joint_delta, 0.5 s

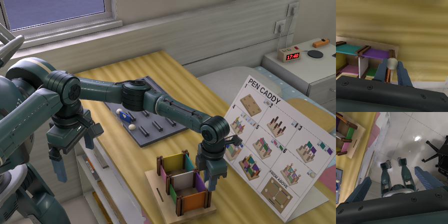R joints 125 21 -89 100 -55 97 -98, 352 -27 332, 0 0 -100, 0 -100 0, 110. L joints 84 19 -73 44 75 -97 63, 630 211 122, 0 0 -100, 63 -78 0, 25. Torso joints 408. Base. Camera 799 -563 980, -29 74 -60, 93 37 1

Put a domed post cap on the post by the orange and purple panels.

L491498505495506499497475 B500500500
